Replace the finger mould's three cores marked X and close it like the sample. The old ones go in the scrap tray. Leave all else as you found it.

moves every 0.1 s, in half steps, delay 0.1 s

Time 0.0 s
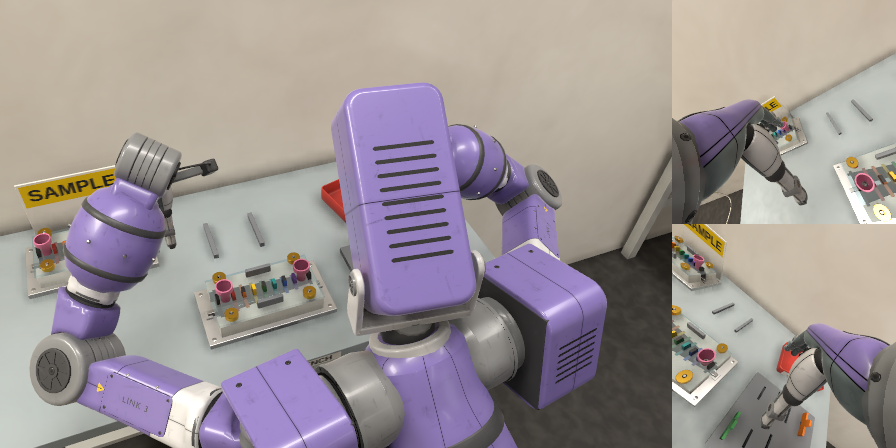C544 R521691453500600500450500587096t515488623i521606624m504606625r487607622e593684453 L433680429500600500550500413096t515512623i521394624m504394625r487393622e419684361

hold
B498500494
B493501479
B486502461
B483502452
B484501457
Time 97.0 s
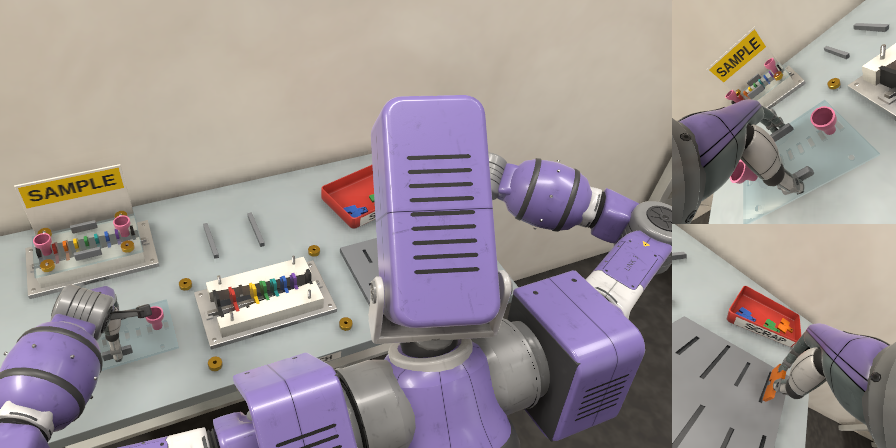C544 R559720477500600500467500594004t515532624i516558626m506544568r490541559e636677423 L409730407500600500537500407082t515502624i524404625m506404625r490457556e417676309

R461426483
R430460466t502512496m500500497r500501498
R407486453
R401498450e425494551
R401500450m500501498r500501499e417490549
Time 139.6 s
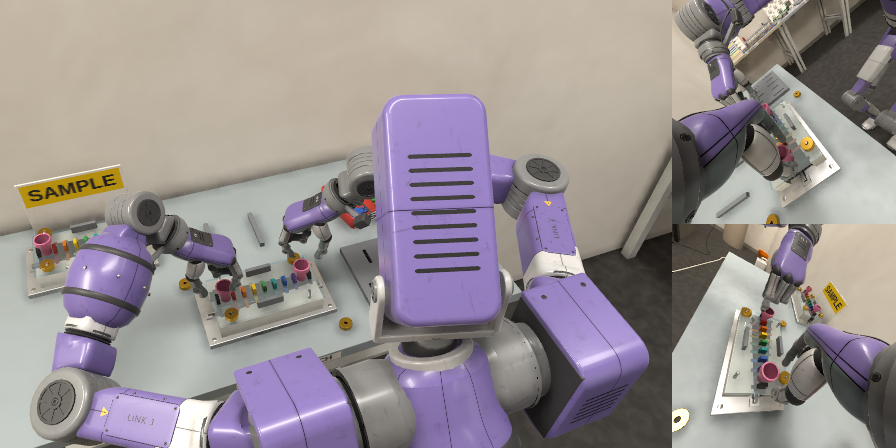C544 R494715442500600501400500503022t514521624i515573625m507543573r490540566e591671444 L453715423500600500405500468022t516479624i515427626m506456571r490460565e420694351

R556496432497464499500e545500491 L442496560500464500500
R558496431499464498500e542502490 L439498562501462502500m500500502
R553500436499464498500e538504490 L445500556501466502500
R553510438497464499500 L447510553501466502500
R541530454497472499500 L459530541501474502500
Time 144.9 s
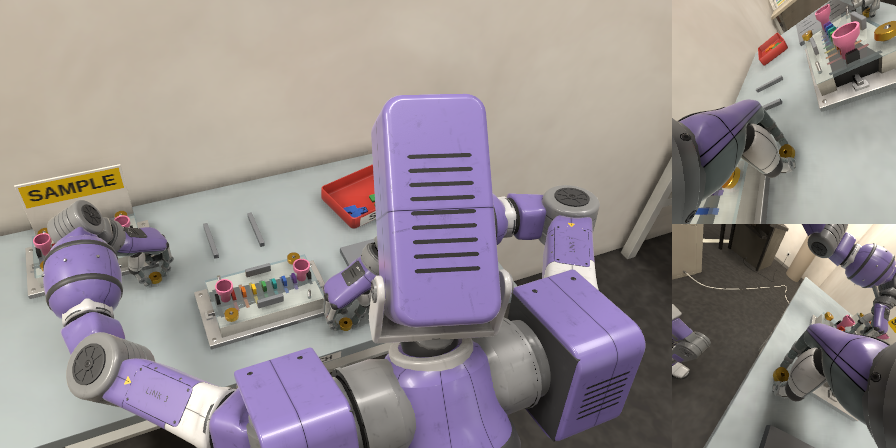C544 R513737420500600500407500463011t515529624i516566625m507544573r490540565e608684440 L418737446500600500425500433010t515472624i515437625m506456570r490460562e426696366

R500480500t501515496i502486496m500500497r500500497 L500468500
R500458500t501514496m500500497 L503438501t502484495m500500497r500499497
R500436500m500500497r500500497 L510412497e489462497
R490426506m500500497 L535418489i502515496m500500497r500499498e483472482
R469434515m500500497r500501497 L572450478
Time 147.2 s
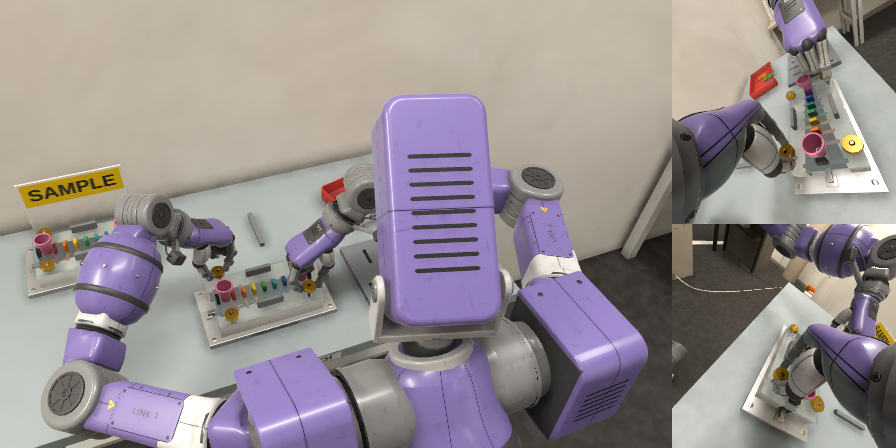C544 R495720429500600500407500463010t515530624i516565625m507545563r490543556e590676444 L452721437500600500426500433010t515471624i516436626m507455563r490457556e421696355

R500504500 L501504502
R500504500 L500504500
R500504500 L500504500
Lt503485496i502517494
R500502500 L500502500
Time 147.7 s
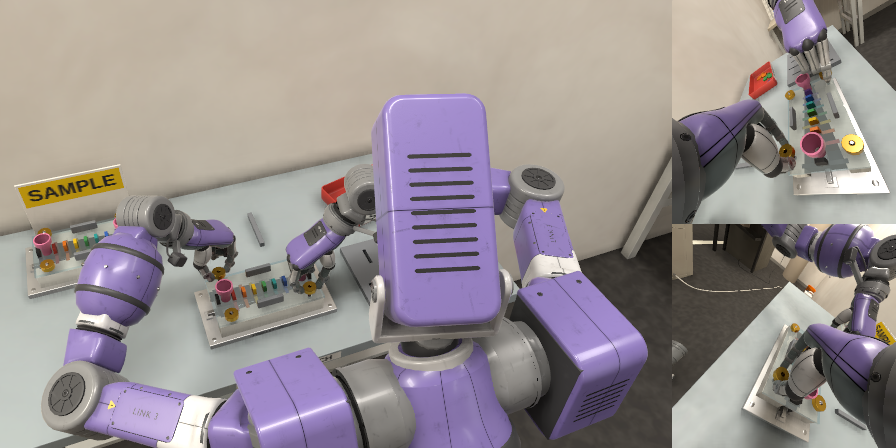C544 R496721429500600500407500463010t515530624i516565625m507545563r490543556e591677444 L452721437500600500426500433010t515471624i516436626m507455563r490457556e421697354

R500502500 L500502500
R500504500 L500504500
R500506500 L500506500
R500508500 L500508500
R500508500 L500508500
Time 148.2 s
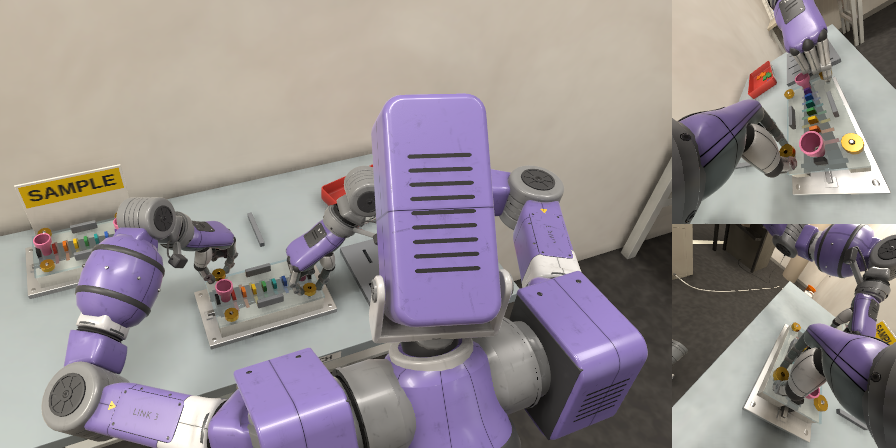C544 R496723429500600500407500463010t515530624i516565625m507545563r490543556e591678444 L452723437500600500425500433010t517472624i515437625m507455563r490457556e421697354

R500506500t500514496r500501500 L500508500t500484495i503515495
R500504500
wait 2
R500500500t500510497i501489497 L500500500t500488497i501512496
R500502500t500503499i500496499 Lt500496499i500504499
Rt500499500i500501500 Lt500501500i500499500
R501500502t500499500 Lt500501500
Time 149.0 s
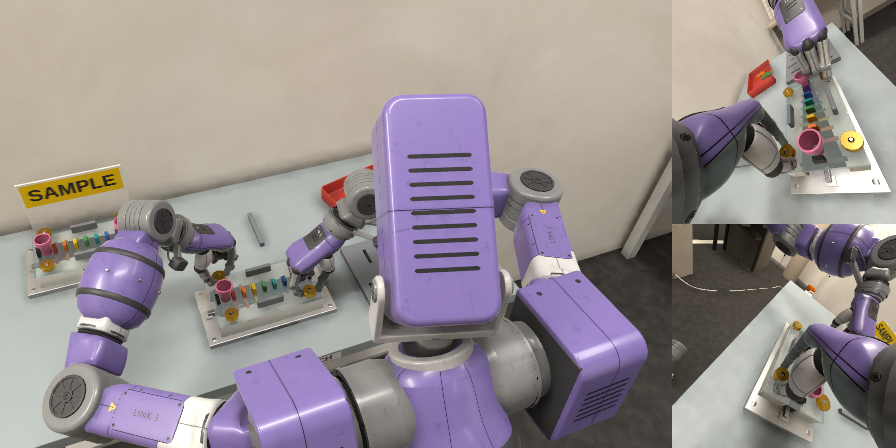C544 R495724429500600500407500463012t515529624i515566625m507545563r490543556e591678444 L452724437500600500426500433011t517472624i515436625m507455563r490457556e422698354

Rt500498500i501502500 Lt500502500i500498500
R502498499t500498500i500502500 L498500501t500502500i500498500
R508500489t500494500i500505500m500499502r500499501 L490500506t500506500i501493500m500500502r500501502
R513502481m500499506r500498505 L478502510t499505500i500494500m500501506r500501505
R516502488t500496500i500502500m500498507r500499505 L478502501t499503500r500503506
R518502504m499499507r500499505 L483502486m500500506r500502506
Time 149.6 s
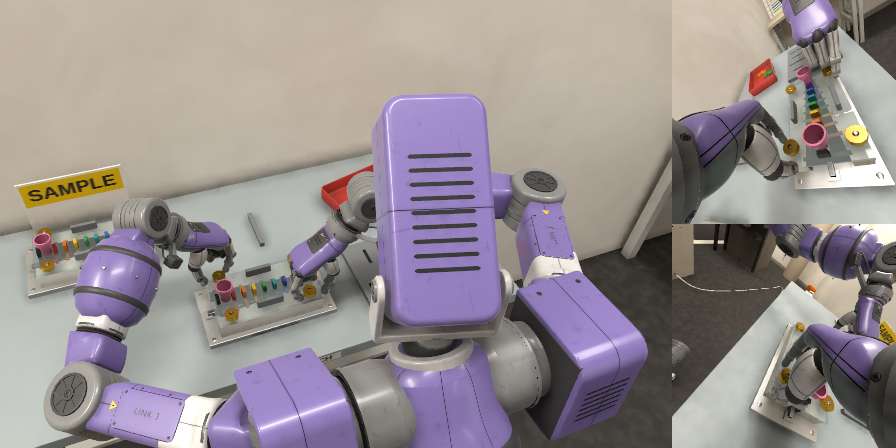C544 R497724427500600500407500463020t515523624i515572625m507544567r490542559e592678444 L449724438500600500426500433021t516479624i516429626m507456567r490458559e422697355

R513500523m499500506r500499505 L496500472t499500500i499499500m500500506r500501505
R509500536 L504500463
R518500548t500499500i499497500r500499503 L500500452i501505499r500500502
R533502550i499491499e529496495 L488502445i502511499
R537502534i500483499 L476502456i503519499m500500501r500500501e486484455
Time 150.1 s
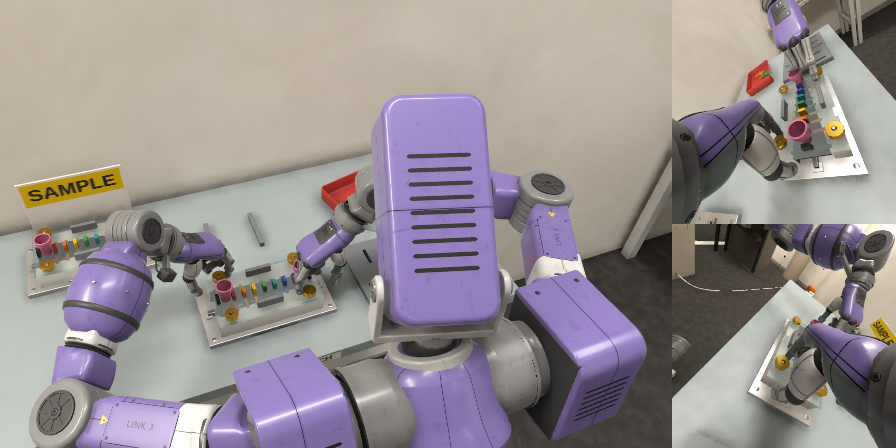C544 R501724434499600500407499463029t515522624i513587626m506543574r490540565e595679443 L449724430500600500425501433029t515479624i514412626m507456573r490460565e420697348

R531502510i503480499 L471500477i501522498
R509500495i501493500 L487498501i500509499
R493500488i500501500 L502500515i499498500
R489500476 L502500529i499495501
R489500465i500503500m500500501 L497500536i499495501
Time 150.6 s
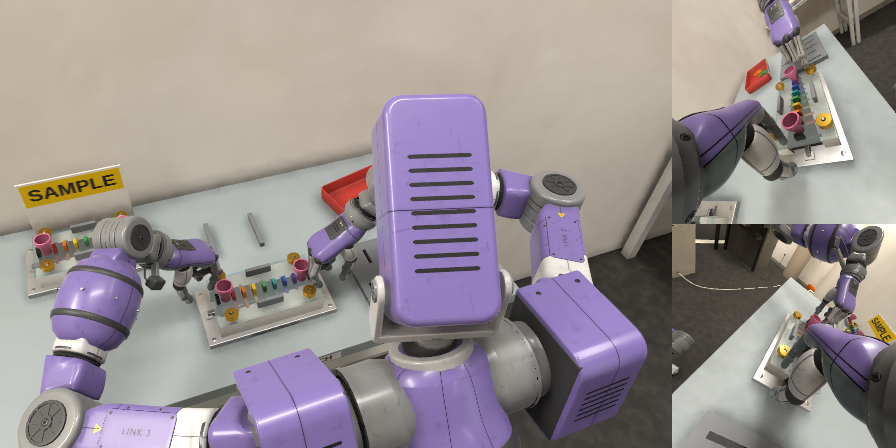C544 R504724435500600500407500463020t515521624i515569625m506543574r490540566e600679443 L445724428500600500425500433020t515479624i515432625m507456574r490460566e418695343

R481500453i500505501 L503500546
R469502453i499510502 L513502552i498489502
R463504470i498516503 L524504542i498483503
R467504491i498519503 L528506526i497477504
R490502503i499508501 L520508503i498477503
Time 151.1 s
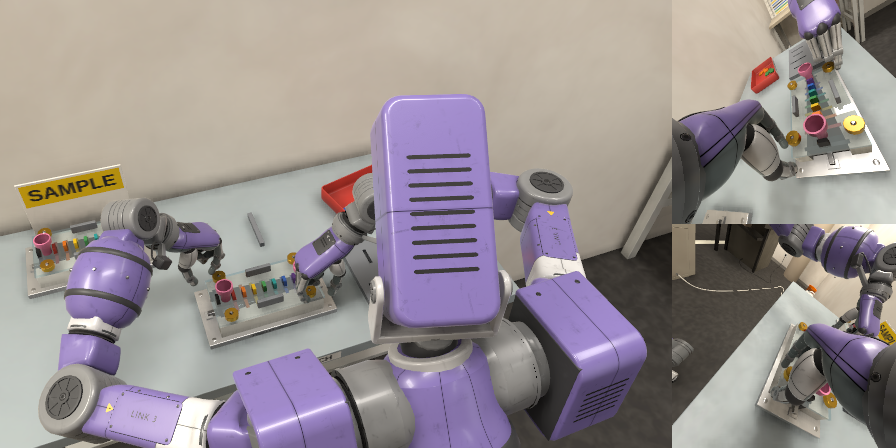C544 R499724427500600500407500463022t515521624i515573626m506543574r490540566e595678444 L447724438500600500426500433019t515479624i515433625m507456574r490460566e421696353

R509500511i500498500 L501502486i500494500
R511500524i500495499 L498500471i501504500
R506500536 L504500463i501508499
R518500548i500495499 L499500453
R533500550i500490499e531498494 L487500448i502512499
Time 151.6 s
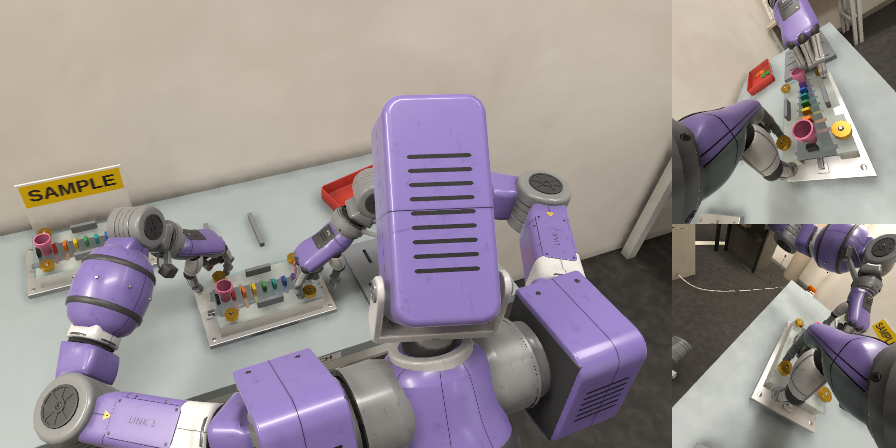C544 R499724432500600500407500462027t515521624i515583626m506543574r490540566e594679444 L449724432500600500426500433028t515479624i514416626m507456574r490460566e420697350

R538500531i501483499e531492494 L475500459i502518499
R532500507i503482499 L471500477i500521499
R509500495i501495500 L486500499i500507499
R492500491i500502500 L502500515i499498500
R489500476i499504501 L502500529i499495501
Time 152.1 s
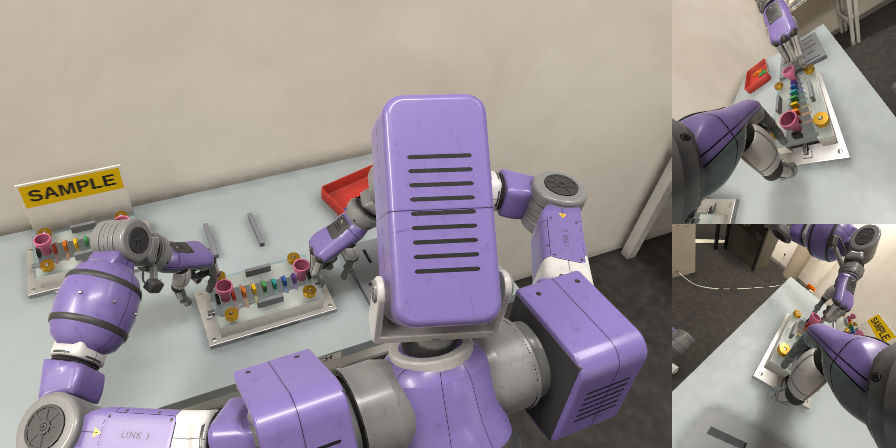C544 R505724436500600500407500463020t515521624i516568625m506543574r490540566e601679442 L445724426500600500426500433019t515479624i516433625m507456574r490460566e418696342

R491502464 L496500539
R482502452i500504501 L501500547i499495501
R468502451i500510501 L513502552i498489501
R461502467i499516502 L524504544i498483502
R467502491i498519503 L531506526i497477504
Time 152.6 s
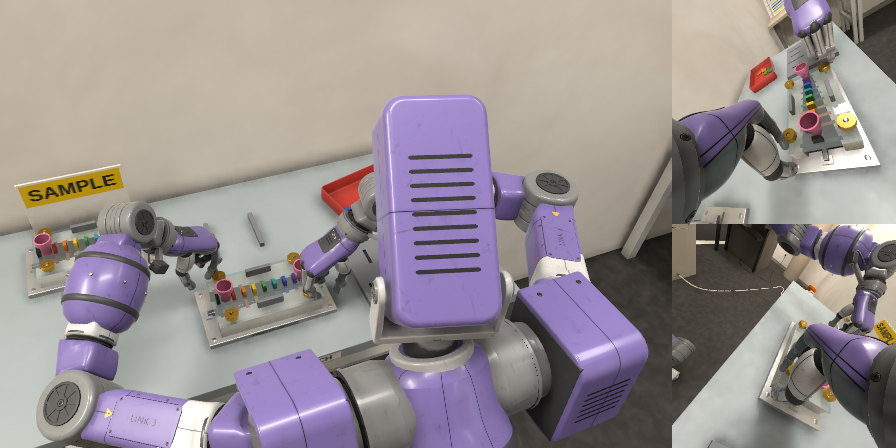C544 R501724427500600500407500463018t515521624i516565624m506543574r490540566e597678443 L445724436500600500426500433014t515479624i517443622m507456574r490460566e421697351

R491502505i499506501 L520506503i498478503e500498500
R509500511i500498500 L501500486i500495501
R511500524i500495499 L496500472i501505500
R509502536 L503502464i501507500
R518502545i499495499 L497500454i501506499
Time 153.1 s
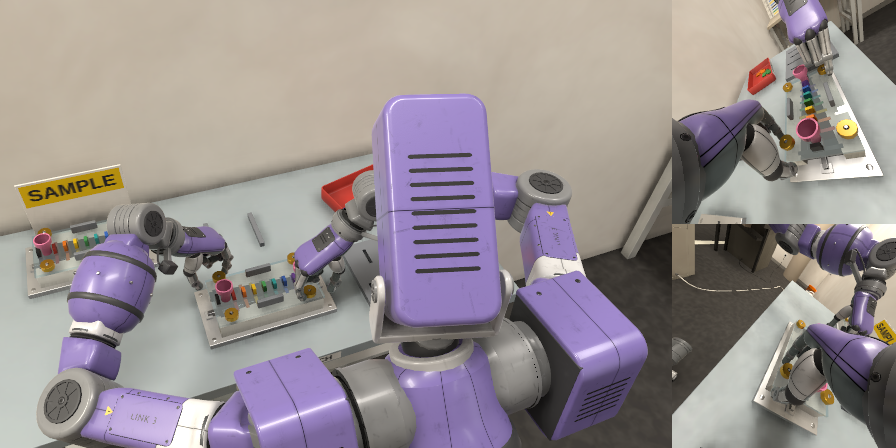C544 R499724429500600500407500463025t515521624i516579626m506543574r490540566e594679444 L448724435500600500426500433025t515479624i514420626m507456574r490460566e421697352

R532500549i499489499 L486502446i502511499
R539500533i501483499e531492494 L476500456i502518499
R531500510i503481499e527494494 L471500477i500522498
R510500497i501494500e508498498 L487500501i500508499
R494502490i500501500e494500501 L502502515i499498500
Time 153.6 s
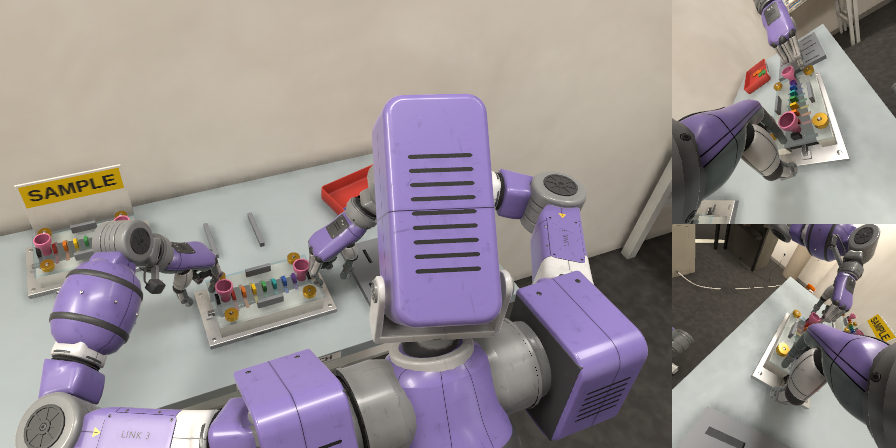C544 R506724437500600500407500463020t515521624i515568625m506543574r490540566e600679442 L445724426500600500426500433019t515479624i516433624m507456574r490460566e418695342

R489502476i500504501 L504500528i499495501
R491500464 L496498537
R482500451i500505501 L500498548i499495501
R466502452i499510501 L513502552i498489502
R460502470i498516502 L526504543i498483503
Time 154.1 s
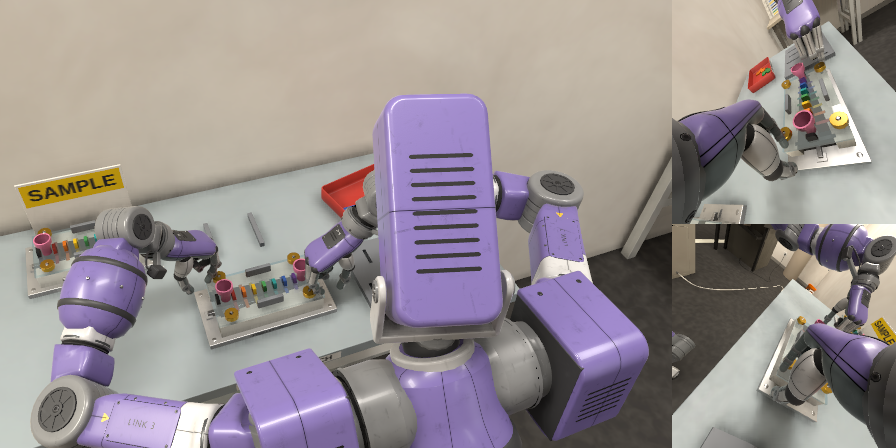C544 R503724429500600500407500463015t515521624i517560623m506543574r490540566e599679443 L445724434500600500426500433014t515479624i517442622m507456574r490460566e420696349

R468502493i498518502 L530506525i497477504
R493502504i499507501 L520506503i498478503
R509500511i500498500 L501502486i500495500
R511500524i500495500 L495502471i501505499
R508500535 L503500464i501508499
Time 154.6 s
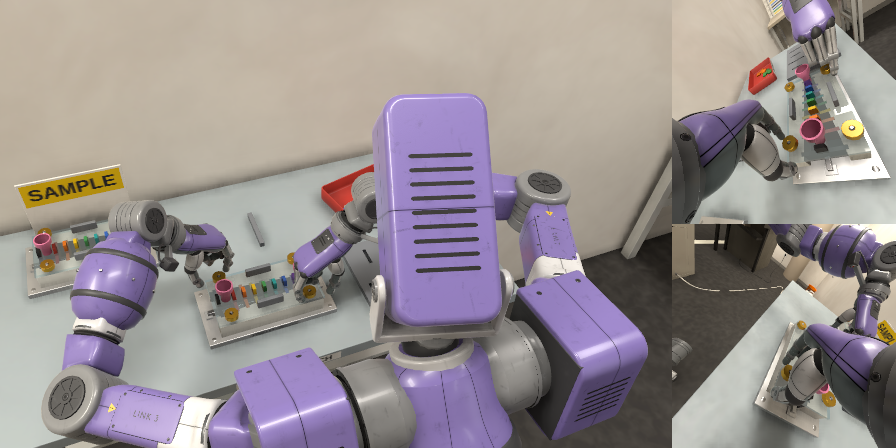C544 R499724428500600500407500463024t515521624i515576626m506543574r490540566e594679444 L448725436500600500425500433025t515479624i514421626m507456574r490460566e421697353

R518502545i500495499e517496497 L498498455
R532502549i500490499 L487500448i502512500
R539502533i501483499 L476500456i502518499
R533500509i503481499 L470500475i501522499
R510500497i501493499 L486502499i500509499
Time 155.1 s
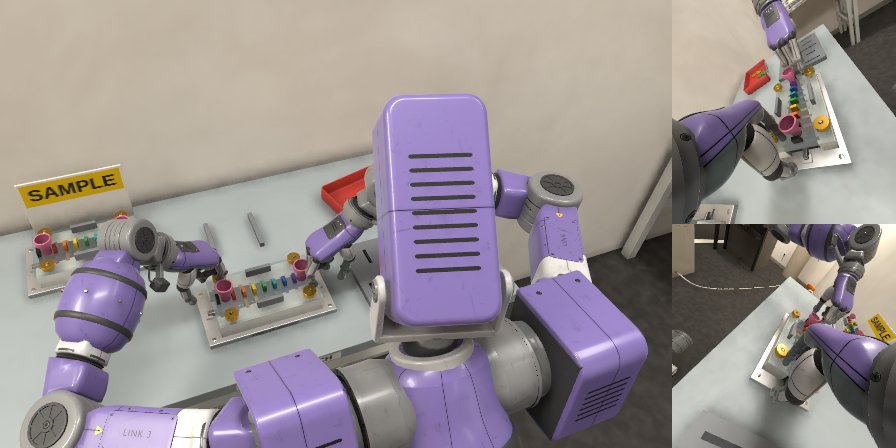C544 R505725437500600500407500463022t515521624i515572625m506543574r490540566e599679443 L446724426500600500425500433021t515479624i516429625m507456574r490460566e418696343

R492500491i500501500 L502502515i499499500
R489500476i499504501 L502500529i499495500
R491500464 L496500537
R481502453i500505501 L501500547i499495501e511502544
R466502452i500510501 L514500554i498489502e513500552
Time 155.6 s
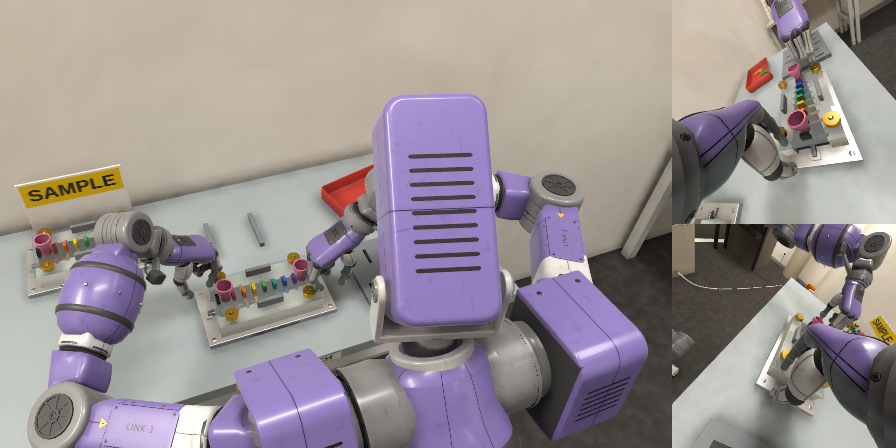C544 R504724432500600500407500464017t515521624i516562624m506543574r490540566e599679443 L444724431500600500425500433016t515479624i517439623m507456574r490460566e419697346

R463504470i499516502 L524502542i497482504
R467502491i498519503 L530504525i497476504
R483500498 L526506510i498478503
Ri499499500 Li500495500
R499500498i500495500 Li501505500
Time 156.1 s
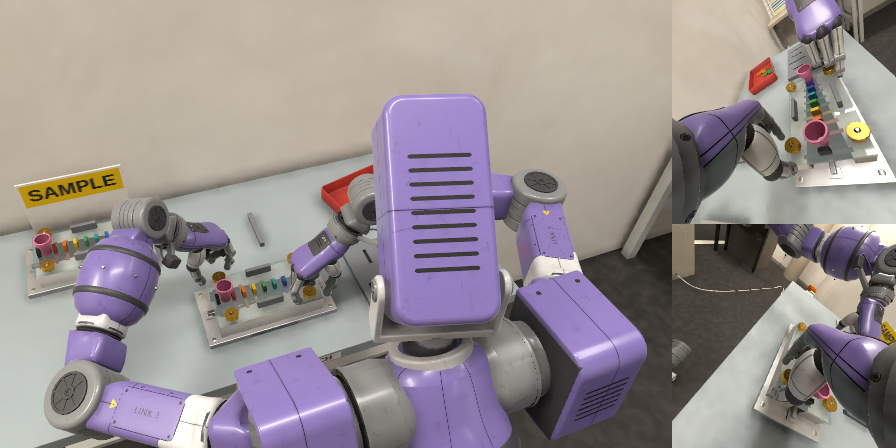C544 R498725427500600500407500463024t515521624i515578626m506543575r490540566e592679444 L449725438500600500425500433026t515479624i514419626m507456574r490460566e422697355

Li501508499
hold
R500500500
Li500501500
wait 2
R507500505 L493500492
R514502513 L490502483
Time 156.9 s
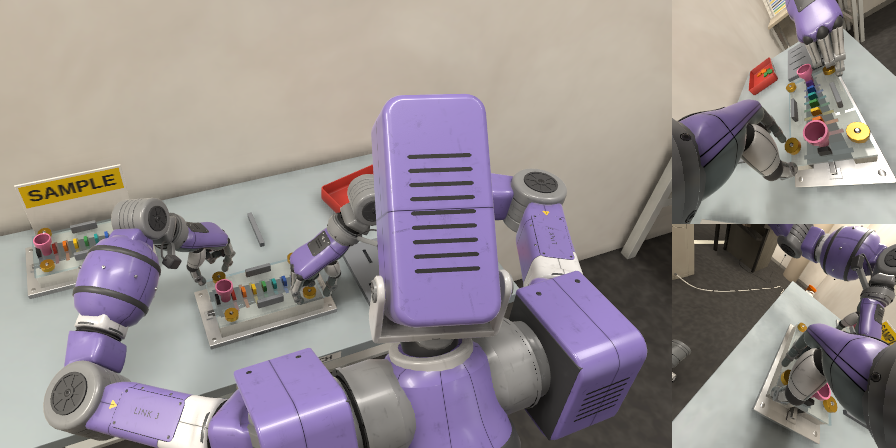C544 R497725426500600500407500463022t515521624i515573626m506543574r490540566e592679444 L449725438500600500425500433022t515479624i515427625m507456574r490460566e422697355

R513502527 L496502472
R509500536e506494499 L504502463
R519500547i499496499 L499502450i501505500
R532500549i499490498 L487502443i502511499
R538502531i500483498 L476502456i503519499
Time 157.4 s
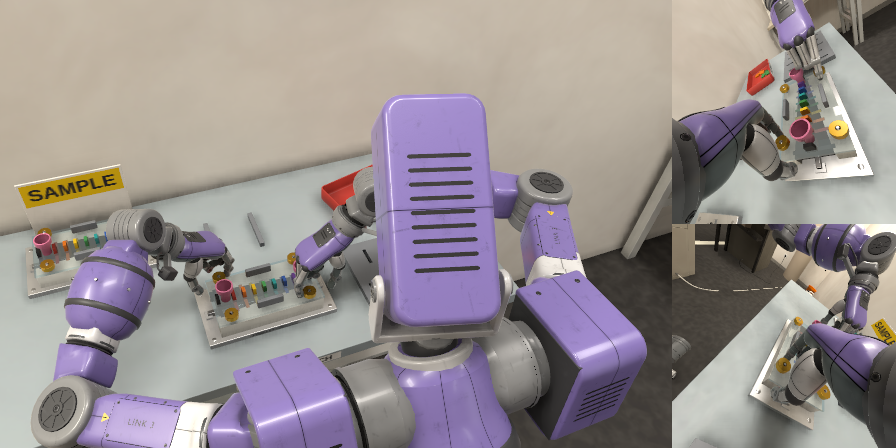C544 R500725433499600500407499463029t515521624i514586626m506543574r490540566e595679443 L449725431500600501426501433029t515479624i513413626m507456574r490460566e419697347

R531502510i503481498 L471500477i501522498
R508502498i501494500 L487500501i500507499
R492500491i500501501 L502500515i499498500
R489500476i500504501 L504502528i499495501
R491500464 L496500539
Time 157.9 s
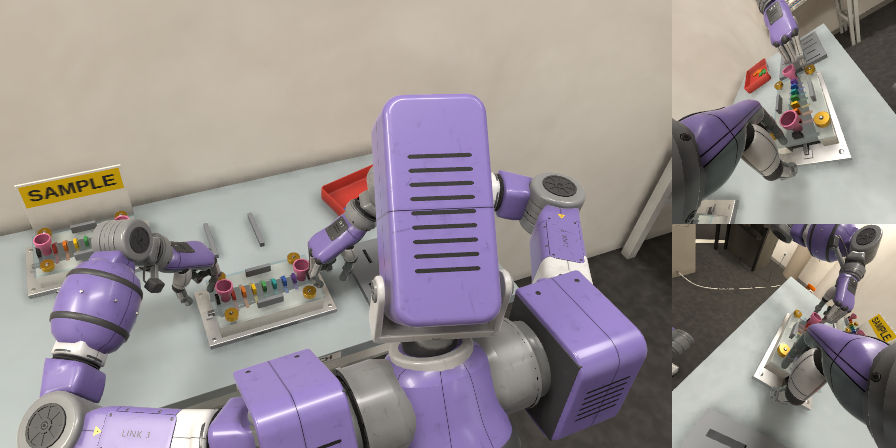C544 R505725436500600500407500463020t515521624i515569625m506543574r490540566e600679443 L445725427500600500426500433019t515479624i516432624m507456574r490460566e418696343

R482500451i500504501 L501500547
R468502451i500510502 L513502552i498489502
R462502469i499516503 L524504542i497483503
R468502493i498519503e469494506 L530506525i497477504
R493502508i499507500e489494501 L518506499i498477503
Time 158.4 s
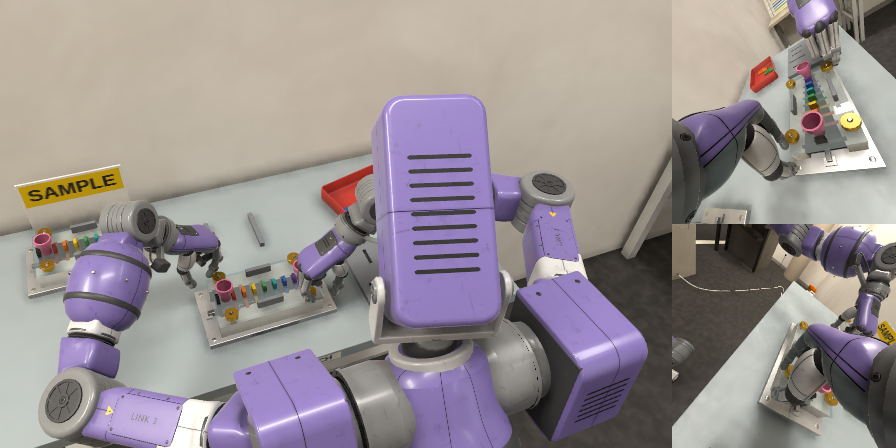C544 R499725426500600500407500463021t515521624i516570625m506543575r490540566e595679444 L446724437500600500426500433015t515479624i516440623m507456574r490460566e421697353

R513500515i499498499 L497500479i500495500
R515500526 L495500466i501505500
R509502536i500496500 L504502461i501508500
R517502546i500492500 L502502458i502510500
R531502542i500486499 L488502454i503516499
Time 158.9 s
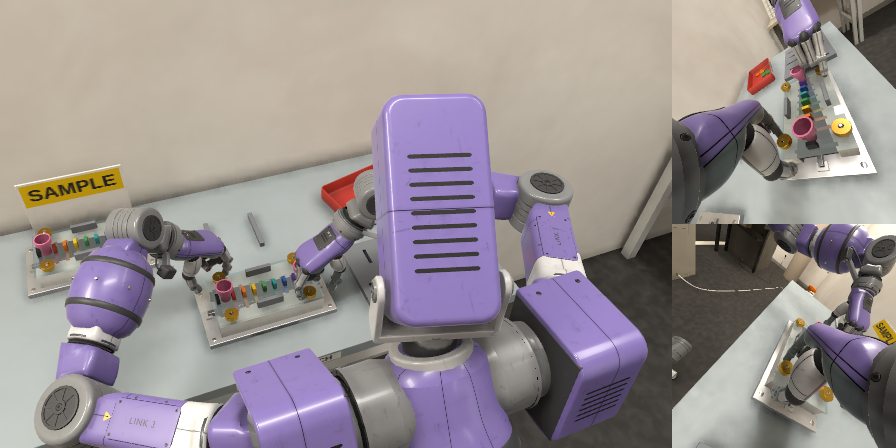C544 R500725431500600500407499462028t515521624i515583626m506543575r490540566e595679443 L448725433500600501426500433028t515479624i513415626m507456574r490460566e420697349

R535502526i502480499 L475502464i502521498
R528502505i503480498 L472500483i500522497
R505500488i501496500 L487500510i500505499
R491500475i500503500 L498500529i499496501
R495500459i499506501e497492502 L490500540i499494502
